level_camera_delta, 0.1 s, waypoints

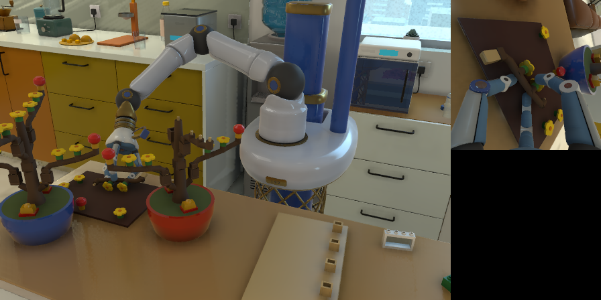R -287 554 990, -1 65 -76, -92 -31 -26, 35, tips 0 -26 146, 22 13 147, -21 14 147. Base. Camera 585, 1 42 91, 100 -1 0

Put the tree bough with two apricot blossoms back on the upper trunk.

R503500505515500499502t500500500i500500500m495501501 B500500500
